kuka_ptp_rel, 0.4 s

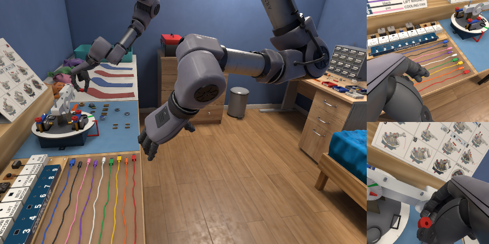R joints -57 35 113 -28 -45 100, 169 -465 192, 4 0 -100, 66 -75 3, 16, tips 14 30 125, 22 60 126, 5 62 125, -12 42 56, -28 40 51. L joints -35 26 138 51 -86 0, 180 211 269, -53 -26 -81, -77 55 32, 96, tips 15 12 123, 26 -105 124, 5 -106 125, -16 -106 122, -40 -102 103. Torso joints 772. Base. Camera 493 598 568, -60 -65 -46, -75 66 5

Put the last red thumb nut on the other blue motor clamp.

R: PTP_REL {A1 3.59, A2 7.66, A3 3.46, A4 14.85, A5 12.16, A6 -30.61}
R: GRIP(1.6)
L: PTP_REL {A1 0.04, A2 -0.10, A3 -0.01, A4 -0.04, A5 -0.07, A6 -0.03}
